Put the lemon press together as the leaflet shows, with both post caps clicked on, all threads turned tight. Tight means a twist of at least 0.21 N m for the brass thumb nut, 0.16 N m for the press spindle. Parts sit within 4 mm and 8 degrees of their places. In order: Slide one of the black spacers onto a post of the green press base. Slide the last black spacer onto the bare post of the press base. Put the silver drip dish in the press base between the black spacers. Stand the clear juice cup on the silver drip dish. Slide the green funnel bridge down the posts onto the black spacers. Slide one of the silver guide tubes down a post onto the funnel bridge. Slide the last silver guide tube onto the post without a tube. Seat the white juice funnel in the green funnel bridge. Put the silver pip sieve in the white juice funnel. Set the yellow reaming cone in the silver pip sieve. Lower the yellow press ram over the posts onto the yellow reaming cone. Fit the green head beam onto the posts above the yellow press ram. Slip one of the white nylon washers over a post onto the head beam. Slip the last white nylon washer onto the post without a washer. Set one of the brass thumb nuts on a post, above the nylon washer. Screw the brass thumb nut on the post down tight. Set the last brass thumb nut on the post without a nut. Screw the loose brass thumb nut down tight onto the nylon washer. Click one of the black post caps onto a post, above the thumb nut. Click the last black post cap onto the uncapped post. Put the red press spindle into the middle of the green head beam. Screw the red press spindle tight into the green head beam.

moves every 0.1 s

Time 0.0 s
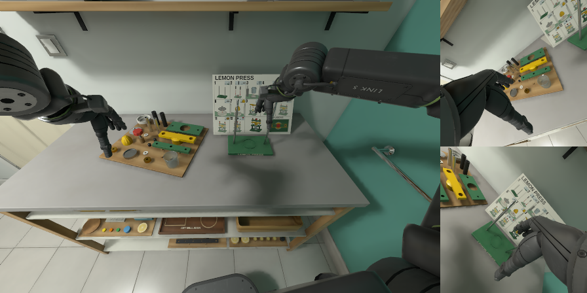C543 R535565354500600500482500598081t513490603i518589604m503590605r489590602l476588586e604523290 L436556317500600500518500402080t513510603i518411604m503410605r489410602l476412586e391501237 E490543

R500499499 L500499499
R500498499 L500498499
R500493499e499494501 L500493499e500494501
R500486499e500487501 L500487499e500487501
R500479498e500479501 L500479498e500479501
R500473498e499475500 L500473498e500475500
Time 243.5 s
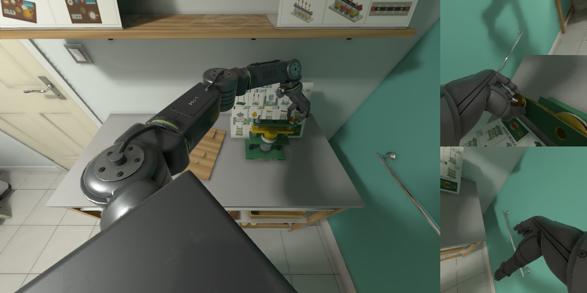C552 R624563266500600500575500567081t513490603i518589604m503590605r489590602l476588586e605520174 L579605371499600501409499542023t513483604i520447605m500448605r491464547l482465543e496555345 E548552

Re500499501 L497499501500442500500t498502499i499499499m498497499e462473514
L497499499499440498500t500504499i499494499m501492500r500501503l500500502
L498499497499441498500t501501501i500493500m503493501l500501503
L499499497500442498500t501499501i500493500m505494501r500502506l501502505
L500498498501454498500i500497500
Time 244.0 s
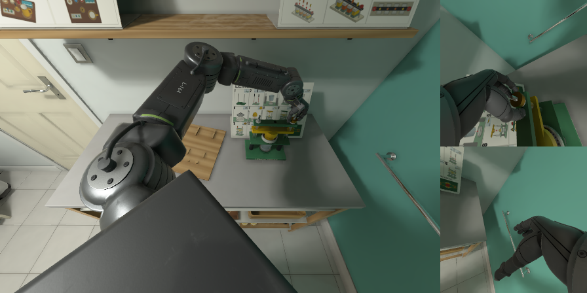C552 R624562266500600500575500567081t513490603i518589604m503590605r489590602l476588586e605520174 L579605371499600499410499456034t512485604i519438605m502440605r491465550l482466546e487541347 E548552

L500498500501473498500t500498500i501500500m503499500r500500503l500500503
Lr500500502l500500501
L498499500500497500500t500499500l500500501
Lr500500502l501500501
L499499499
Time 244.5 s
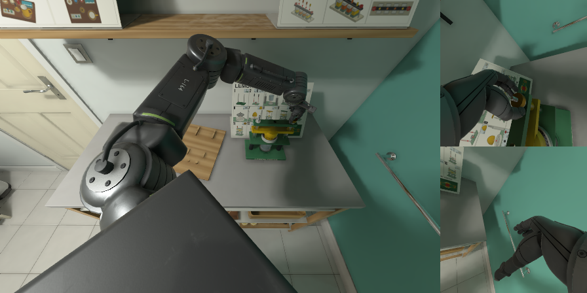C552 R624562266500600500575500567081t513490603i518589604m503590605r489590602l476588586e605520174 L579605371501600500424500435032t512483604i520438605m505439605r491466554l482467549e489539346 E548552

Lm501501500l500500501
L499500499500506501500t500494500i500505500m501506500l500500501e502499499
L499500498500516501500t500489500i500511500m500510500
L499499498500524500500t501494499i499502500m500502499
L499499499500528499500t502483495i499505499m499506497r500500498l500500498
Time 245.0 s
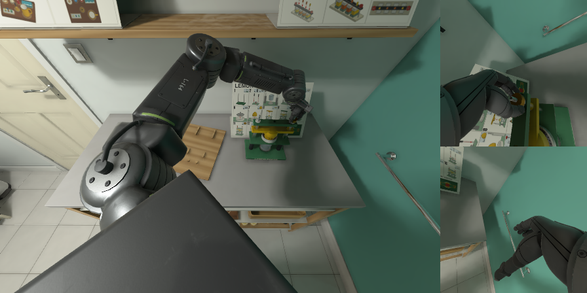C552 R624562266500600500575500567081t513490603i518589604m503590605r489590602l476588586e605520174 L579605370499600500414499448023t513480605i521444605m505443606r491466555l482467550e488539347 E548552

L499500500500528499500t503470487i498510496m499513493l501500498
L499499500500529500500t503466484i498514495m499516493r500500498
L500499499500529500500t501468485m500515493r500500498l501499498
L500499499500529499500t499466484i498516494m500517493r500500498
L500498499500529499500t497467484i498517494r500500498l500500498
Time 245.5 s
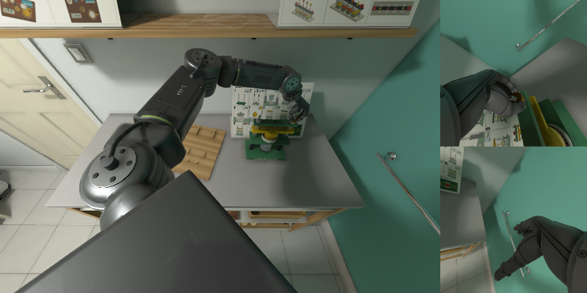C552 R624562266500600500575500567081t513490603i518589604m503590605r489590602l476588586e605520174 L579605370499600500401499489018t519476604i519445605m504445604r491466552l482466547e486547348 E548552

L500498498500529499500t495467484r500500498l500500498
L500498498500529500500
L500498498500530500500t490467484r500500498l500500498e523512491
L499498497500526500500
L499498497500519499500t488467483r500499498l500499498
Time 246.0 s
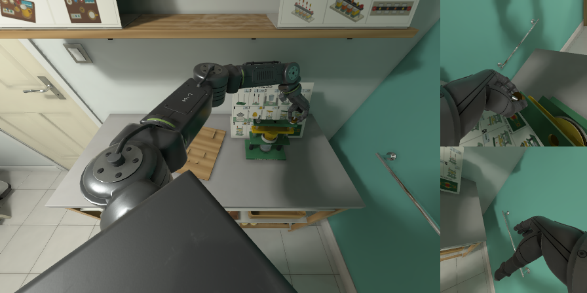C552 R624562266500600500575500567081t513490603i518589604m503590605r489590602l476588586e605520174 L579605370500600500405499532016t523475604i518444605m503447604r491466550l482466545e493553345 E548552

L499498497500514500500t487468483r500499498
L499498498500511500500t486468483
L500498498500511500500
L499499498500498500500
L499499498
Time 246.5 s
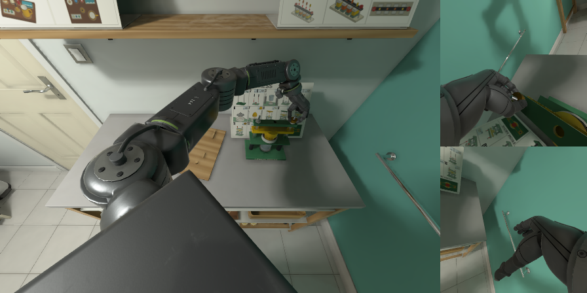C552 R624563266500600500575500567081t513490603i518589604m503590605r489590602l476588586e605520174 L579606370500600500411500545016t522475604i518444605m502447604r492465548l482465543e497555344 E548552

hold
hold
hold
L499498499t494475490i500513496m502512494r500499499
Lt496493498i500504499m501503499r500499500
Lt500501500i500499500m500499500r500501500
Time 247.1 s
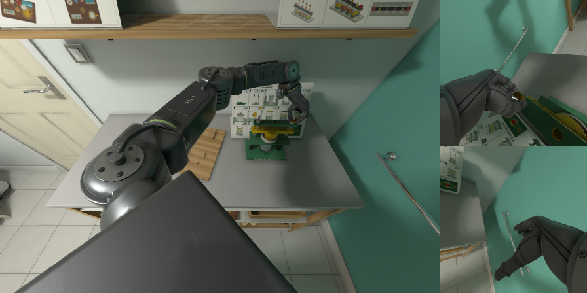C552 R624563266500600500575500567081t513490603i518589604m503590605r489590602l476588586e605520174 L579605370500600500409500541018t522476604i519444605m503447605r492464547l482465543e495555344 E548552

L499497498t498501500i499498500m499498500r500501500
Lt498501500i499498500m499498500
L498496498t498501500i500498500m499498500
L497485498500499500500t497507500i500494500m500494500r500500501l500500501
L493473497500498500500t493511500i501492500m502491500r500502502
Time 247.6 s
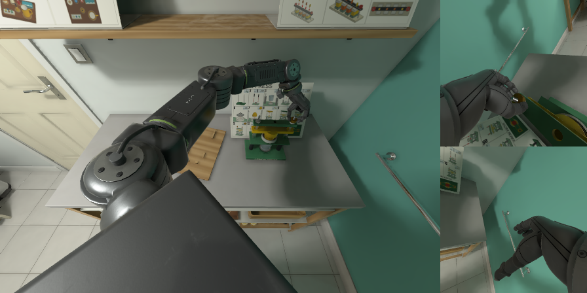C552 R624563266500600500575500567081t513490603i518589604m503590605r489590602l476588586e605520174 L579605370500600500409500541024t522479604i518441605m502444605r492465548l482465543e495554345 E548552

L477469493500495500500t493509500i501494500m503492500r500501505l500501504
Re501501502 L458474488500493500500t494503500i501499500m503497500l500501503e443481515
L443486484500491500500t497501500i501499500m502497500r500500503
L436498482499489500500r500500502l501501503
L434507482499488500500r500500502
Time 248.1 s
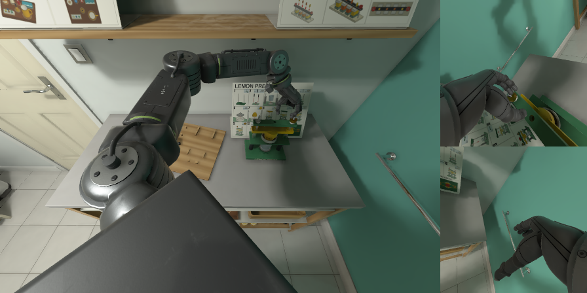C552 R624563266500600500575500567081t513490603i518589604m503590605r489590602l476588586e605520174 L562595366500600501405500530041t513488604i519434605m505434605r492467553l482467547e470547350 E548552

L435512484499487500500
L435515485499487500500t499500500r500500501l500500501
L435517487499486501500r500500501l500500501
L435517488499486501500
L435518489499485501500
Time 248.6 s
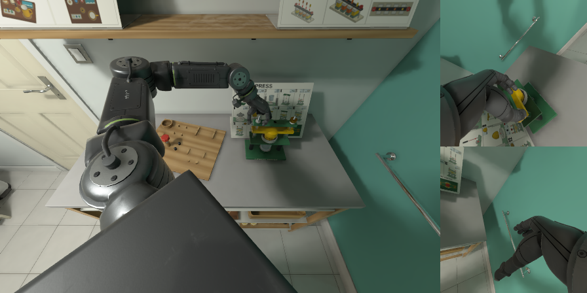C552 R624563266500600500575500567081t513490603i518589604m503590605r489590602l476588586e606520174 L534601360500600502400500510041t513488604i520434605m505434605r492467555l482467550e439549345 E548552

L436519489499485500500
L436520490499484500500
L436520492499484501500
L436520493499484501500e452504457
L436520494499484501500e456504454
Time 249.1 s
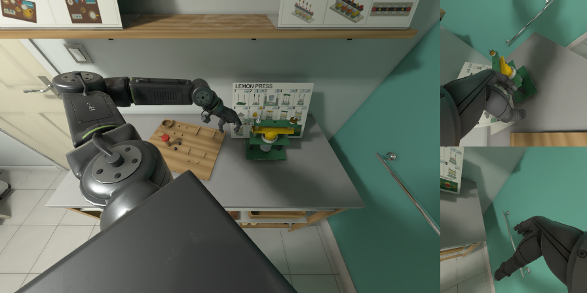C552 R625563266500600500575500567081t513490603i518589604m503590605r489590602l476588586e606520174 L506609357500600501401501486041t513488604i520434605m505434605r492467555l482467550e414551329 E548552

L436520495499483500500e459504451
L436519496500483500500
L436520496500483501500
L436520497500484501500
L437519498499484501500e479498454
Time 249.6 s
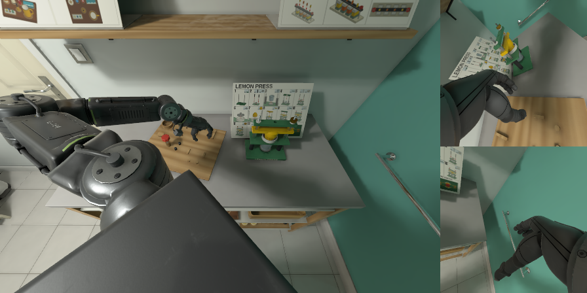C552 R625563266500600500575500567081t513490603i518589604m503590605r489590602l476588586e606521174 L478619355500600501408501461041t513488604i520434605m505434605r492467555l482467550e398551307 E548552

L437520500499484501500e483499457
L437520501500484500500e487500460
L436519502500484500500e490501463
L436519502500485501500e492505465
L436519503500485501500
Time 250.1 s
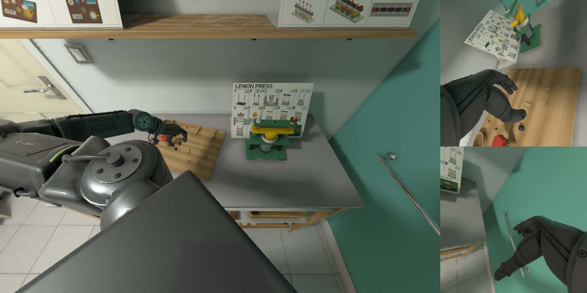C552 R625563267500600500575500567081t513490603i518589604m503590605r489590602l476588586e606520175 L450628356501600500420501440041t513488604i520434605m505434605r492467555l482467550e392552289 E548552

L436520504500486501500
L437520505500486501500
L437520506500487501500
L437520508500487501500
L438520509501488500500
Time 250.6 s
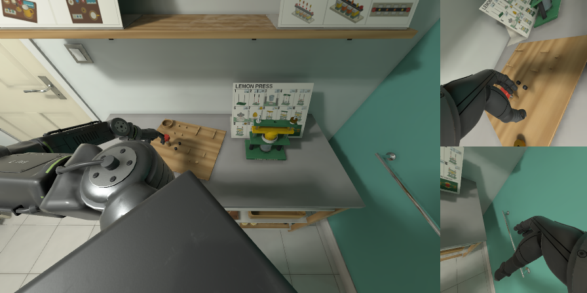C552 R625563267500600500575500567081t513490603i518589604m503590605r489590602l476588586e606520175 L422637359500600500435500424041t513488604i520434605m505434605r492467555l482467550e392559279 E548552

L441522510500489500500
L446522510500491501500
L461522508500493501500
L477520505
L490514502
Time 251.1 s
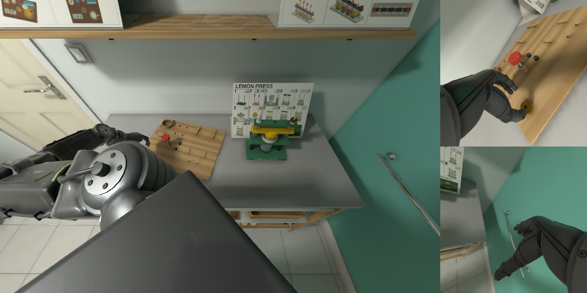C552 R625563267500600500575500567081t513490603i518589604m503590605r489590602l476588586e606520175 L401647363501600500445500416041t513488604i520434605m505434605r492467555l482467550e394570280 E548552

hold
hold
hold
hold
hold
L500504500500499500500
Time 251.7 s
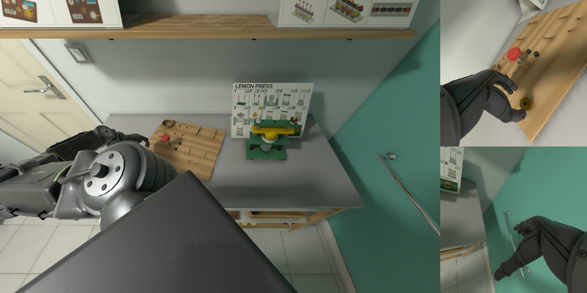C552 R625563267500600500575500567081t513490603i518589604m503590605r489590602l476588586e606520175 L400649363500600500445500416041t513488604i520434605m505434605r492467555l482467550e394572280 E548552

L500509500
L500514499
L500516499
L500515499
L500513499t500497500i500502500m500502500
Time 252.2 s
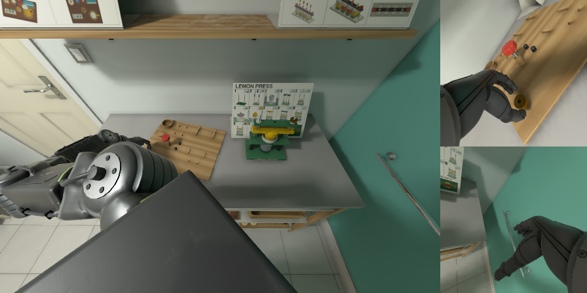C552 R625563267500600500575500567081t513490603i518589604m503590605r489590602l476588586e606520175 L400655364500600500446500416041t513488604i520434605m505434605r492467555l482467550e396576281 E548552

L500510499t500492500i500508500m500508500
L500506499t500488500i500512500m500511500
L500503499t500497500i500501500m500501500
Lt501493499i500502499m500502499r500499499l500500499
Lt501488497i499504499m500503498r500500497l501500498
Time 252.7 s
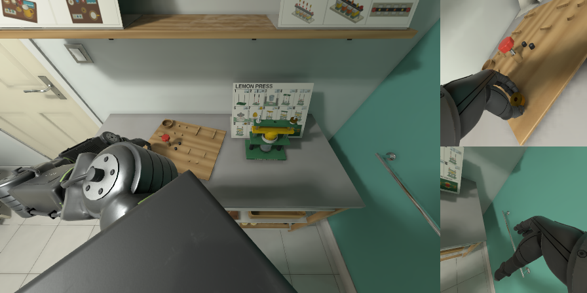C552 R625563267500600500575500567081t513490603i518589604m503590605r489590602l476588586e606520175 L400658364500600500446500416026t513479604i520441605m505440605r492466555l482467549e397578282 E548552

Lt501486496i499507498m500507498
Lt501488497r500500498l501500498
L500497499i500507499r500500498l500500498
L502485499501499500500r500500498l500500498
L507472500r500500498l500500498
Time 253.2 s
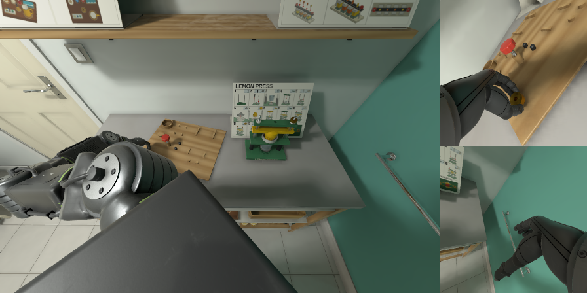C552 R625563266500600500575500567081t513490603i518589604m503590605r489590602l476588586e606520174 L401655363500600500446500416023t513477604i520442605m506441604r492467551l482467546e396577281 E548552

L520461500t501487497i499507499m499507499r500500498l500500498
L535455501500499500500
L547456502500498500500i499507498m500507498r500499498l500499498
L554459503500498500500
L557464503
